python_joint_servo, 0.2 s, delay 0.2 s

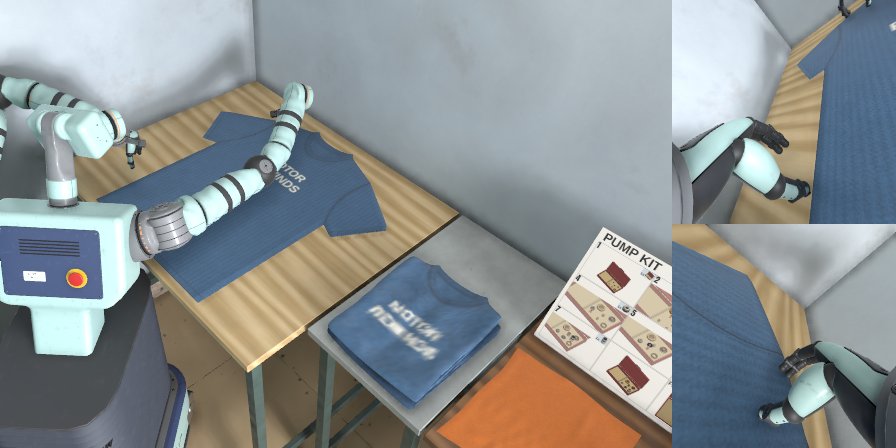R joints 93 66 -24 39 103 -93 -3, 751 -478 21, 0 0 -100, 95 32 0, 50, tips 13 8 105, 18 71 106, 4 70 105. L joints 154 36 -87 112 123 -105 143, 464 -73 92, 0 0 -100, -100 -3 0, 50, tips 13 -8 105, 18 -71 106, 4 -70 105. Torso joints 40. Base. Camera -887 -623 1174, 72 -2 -69, 2 -100 5
right.servo_j([1.629, 1.147, -0.413, 0.673, 1.797, -1.615, -0.055])
right.gripper.move(0.050)
right.move_thumb(0.013, 0.008, 0.105)
right.move_index(0.018, 0.071, 0.106)
right.move_middle(0.004, 0.070, 0.105)
left.servo_j([2.680, 0.628, -1.510, 1.962, 2.150, -1.829, 2.499])
left.gripper.move(0.050)
left.move_thumb(0.013, -0.008, 0.105)
left.move_index(0.018, -0.071, 0.106)
left.move_middle(0.004, -0.070, 0.105)
torso.move(0.040)
base.move(0.000, 0.000, 0.000)

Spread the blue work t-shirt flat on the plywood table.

right.servo_j([1.607, 1.145, -0.409, 0.684, 1.795, -1.597, -0.061])
